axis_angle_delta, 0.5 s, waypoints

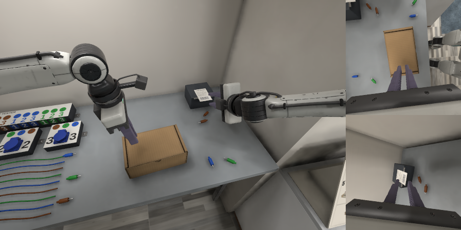R 654 -175 123, 81 17 -56, -55 -12 -83, 30. L 446 119 145, 4 -14 -99, -96 -28 0, 14. Base. Camera 151 -1 551, 70 -1 -72, -2 -100 0

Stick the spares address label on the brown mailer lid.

right position: 3.0 0.9 -3.7; rotation: 0.21 -0.98 -0.01 17.6
left position: 0.0 0.0 0.0; rotation: -0.20 0.87 0.45 0.2
base: 0.0 0.0 0.0
